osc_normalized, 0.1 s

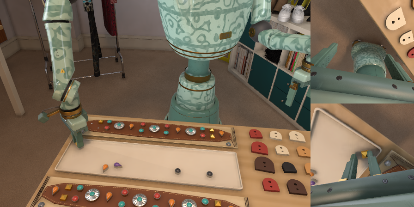R 151 -618 27, -1 -1 -100, -98 -18 1, 24. L 407 172 101, 0 0 -100, 0 -100 0, 110. Base. Camera 845 -683 628, -73 39 -57, 48 88 -1

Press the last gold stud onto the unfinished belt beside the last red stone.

[-0.006, -0.002, 0.032, 0.000, 0.000, 0.000, 0.57, 0.000, 0.000, 0.000, 0.000, 0.000, 0.000, -1.00, 0.000, 0.000, 0.000]
